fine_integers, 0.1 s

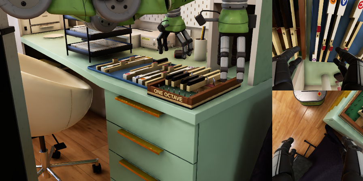R 553 94 176, 0 0 -100, 0 100 0, 126, tips 18 -74 147, 18 74 147, -18 74 147, -18 -74 147. L 383 529 112, 5 15 -99, -85 52 4, 97, tips 18 56 146, 18 -56 146, -18 -55 146, -18 55 146. Base. Camera 472 -701 407, -19 92 -35, 98 19 -3
55349,9413,17621,-4,-31396,22,12610,1842,-7383,14668,1842,7364,14674,-1842,7364,14674,-1842,-7364,14674,38261,52921,11195,-14718,26351,1639,9651,1836,5614,14641,1842,-5637,14621,-1842,-5537,14643,-1842,5529,14632,0,0,0

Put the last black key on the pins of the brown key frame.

55347,9408,17615,-8,-31400,10,12610,1842,-7381,14668,1842,7362,14674,-1842,7362,14674,-1842,-7362,14674,36594,56156,11204,-18336,23737,2636,9683,1836,5630,14638,1842,-5602,14625,-1842,-5569,14639,-1842,5561,14629,2,17,-3
